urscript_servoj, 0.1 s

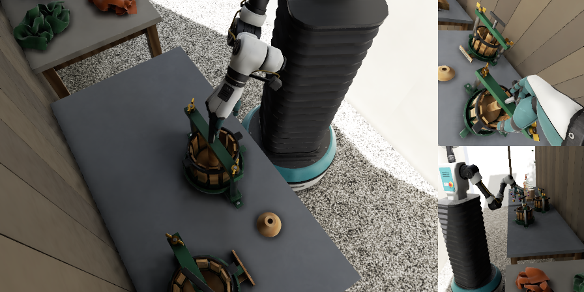R joints 11 22 116 -3 -101 41, 438 -383 280, -2 -1 -100, 75 -67 0, 51, tips 15 0 125, 15 88 126, 6 43 74, -10 40 66, -21 39 60. Torso joints 459. Base. Camera 970 -412 1104, -48 1 -87, 3 100 -1
servoj([0.2007, 0.3863, 2.0319, -0.0530, -1.7601, 0.7135])
rq_move(121)
set_thumb([0.015, 0.000, 0.125])
set_index([0.015, 0.088, 0.126])
set_middle([0.006, 0.043, 0.074])
set_ring([-0.010, 0.040, 0.066])
set_little([-0.021, 0.039, 0.060])
set_torso([0.459])
set_base([0.000, 0.000, 0.0000])

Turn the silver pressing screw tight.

servoj([0.1201, 0.5677, 2.0537, 0.1097, -1.7037, 0.8298])
rq_move(114)
set_thumb([0.015, -0.001, 0.125])
set_index([0.015, 0.094, 0.126])
set_little([-0.021, 0.039, 0.059])
set_base([0.000, 0.000, -0.0002])
